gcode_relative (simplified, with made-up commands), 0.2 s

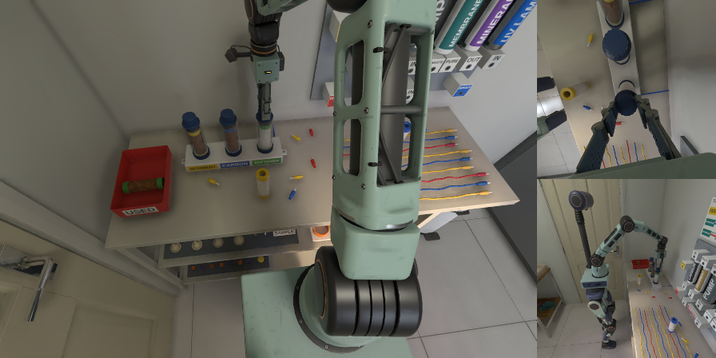R 579 62 224, 0 1 -100, 100 9 0, 38. Base. Head -8 57. Camera -11 127 741, 54 -7 -84, -13 -99 0

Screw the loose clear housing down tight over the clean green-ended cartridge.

G91 G1 X0.0 Y0.0 Z0.0 A0.0 B-0.1 C-24.1 S29.2
